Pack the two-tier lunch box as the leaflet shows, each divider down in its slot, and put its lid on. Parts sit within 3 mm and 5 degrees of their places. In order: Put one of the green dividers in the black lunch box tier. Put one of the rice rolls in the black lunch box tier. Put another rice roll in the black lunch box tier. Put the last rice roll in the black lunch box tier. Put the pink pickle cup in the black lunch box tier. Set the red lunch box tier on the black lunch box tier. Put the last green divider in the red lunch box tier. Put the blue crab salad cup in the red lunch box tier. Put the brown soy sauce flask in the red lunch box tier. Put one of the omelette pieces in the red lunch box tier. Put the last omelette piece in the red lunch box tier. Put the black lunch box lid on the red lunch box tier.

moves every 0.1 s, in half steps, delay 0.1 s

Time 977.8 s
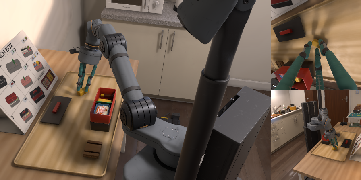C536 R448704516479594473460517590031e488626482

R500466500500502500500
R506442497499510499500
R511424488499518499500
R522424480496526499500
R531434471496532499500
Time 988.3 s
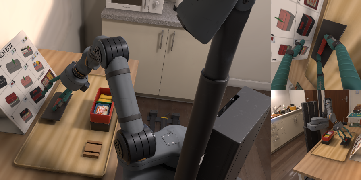C536 R424693482439579506548531582082e492604432

R566432495
R571432493499498499500
R572434494499496499500
R566444495
R555456495
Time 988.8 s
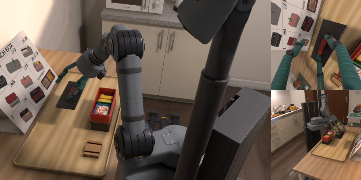C536 R443675480438579506547531583082e503594423

R537480497
R521502498
hold
R503502500
hold
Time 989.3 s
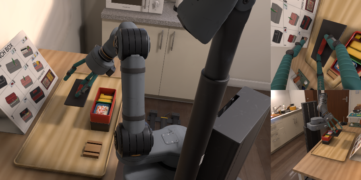C536 R449674480439579505547531583082e505593422

hold
R517500497501500501500
R538498495503500503500
R566498492504500504500
R586498489506502506500
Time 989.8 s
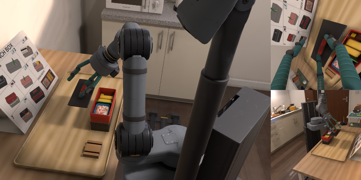C536 R457673479437577507546530583082e508591420

R590498487506502506500
R583500489504500504500e531500488
R556508493
R531516497500500500500
R513518498
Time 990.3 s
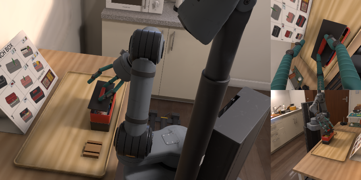C536 R475674477434574511546529584082e515591417

R503512500
R501508499
R499506499
R500504497
R501502496
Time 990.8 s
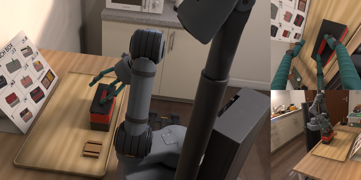C536 R475677476434574511546529584082e515591418

R500502497497500500500
hold
R500504500494500500500
R503504500494500500500
R504502499
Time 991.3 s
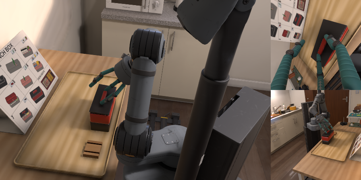C536 R476678476434575509546531583082e515592420

R504500499499500499500
R501502499498500493500
R499504501498500490500
R496506501500500489500
R496506501500500489500
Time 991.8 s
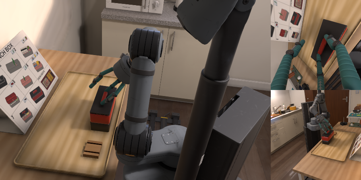C536 R476679476438578508548530583082e515591420

R497506500
R499506501
hold
hold
hold
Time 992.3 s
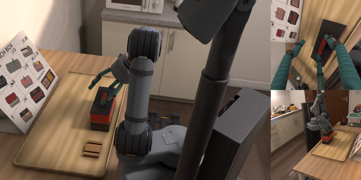C536 R475680476441580507549529582082e513591420

R499502501503500500514
hold
hold
hold
hold
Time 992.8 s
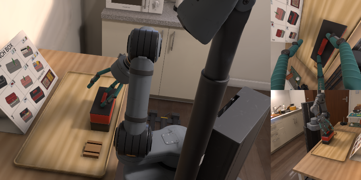C536 R475680477441580508549528583096e513591420

hold
R501492499
R504476499
R510454498
R517430500
R524418498
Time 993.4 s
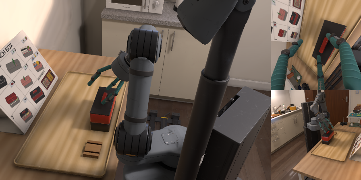C536 R477673476441580508549528583096e513589415

R527416498
R521430498
R514450500
R508472500
hold
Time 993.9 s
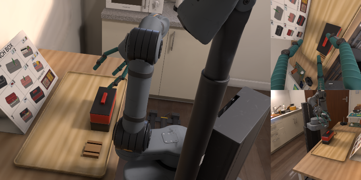C536 R482654476441581508549527583097e513588412

R500498500
hold
hold
hold
hold
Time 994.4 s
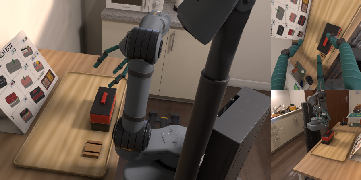C536 R482654475441580508549528583097e513588412

hold
hold
hold
hold
hold
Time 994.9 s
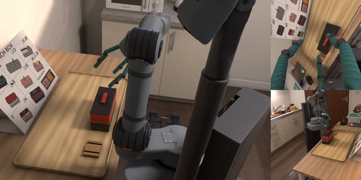C536 R482654476441580508549528583097e513588412

done
